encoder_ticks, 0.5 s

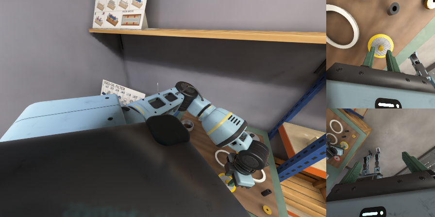R joints 146 43 -101 90 121 -109 49, 431 -259 483, 0 -1 -100, 0 -100 1, 110. L joints 97 29 -106 101 80 -72 40, 433 117 52, 0 0 -100, -57 -82 0, 31. Torso joints 492. Base. Head 64 38. Camera 85 78 598, 34 71 -62, 90 -44 0
3715,2536,899,3069,3426,813,2602,110,3150,2381,840,3200,2959,1228,2500,31,492,0,0,2048,2777,2481

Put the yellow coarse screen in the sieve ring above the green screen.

3713,2537,898,3069,3426,813,2601,110,3120,2374,831,3174,2940,1252,2492,31,492,0,0,2048,2776,2481
